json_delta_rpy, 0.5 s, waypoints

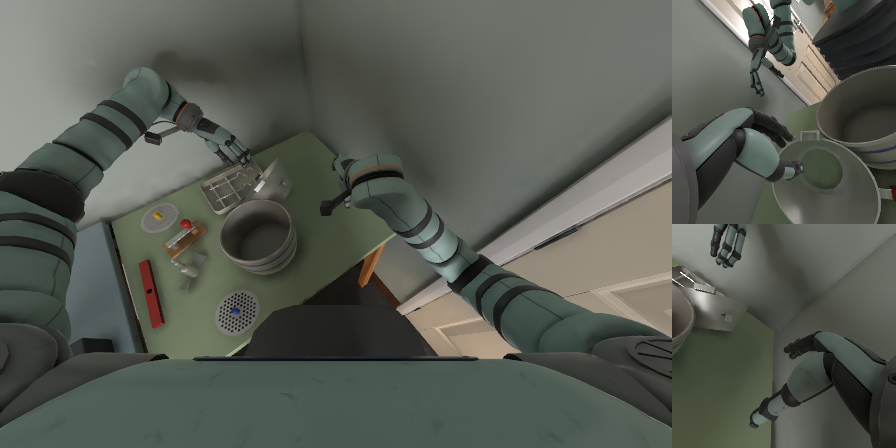R 428 -12 234, 19 6 -98, 95 26 20, 81, tips 13 -10 103, 18 89 104, 3 90 105. L 517 255 218, -6 -21 -98, 20 96 -21, 30, tips 13 -18 104, 20 -60 106, 5 -60 105. Base. Camera 95 1 641, 49 0 -87, 0 -100 0

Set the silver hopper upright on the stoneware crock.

{"right": {"position": {"x": -0.7, "y": 1.0, "z": 0.4}, "thumb": {"thumb_x": -0.1, "thumb_y": 0.1, "thumb_z": 0.0}}, "left": {"position": {"x": -0.6, "y": 0.2, "z": 0.3}, "thumb": {"thumb_x": 0.2, "thumb_y": 0.0, "thumb_z": 0.1}, "middle": {"middle_x": 0.0, "middle_y": 0.1, "middle_z": 0.0}}, "base": {"forward": -0.2, "left": 0.1, "turn_left": -3.3}}
